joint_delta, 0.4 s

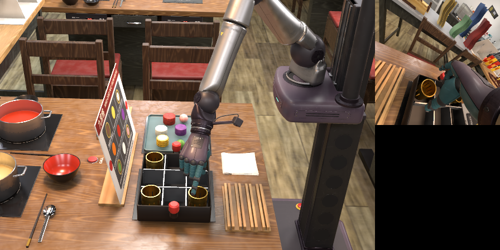R joints -26 47 17 101 -85 -16 49, 425 420 125, 2 13 -99, 26 96 13, 72, tips 15 -13 123, 15 106 123, 6 44 74, -10 40 66, -21 40 60. Torso joints 699. Base. Camera 473 1589 1060, -1 -84 -54, -100 -1 3

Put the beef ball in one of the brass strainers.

R538467491553514471464479t501517502i500482502m500500500r500501499l499500500
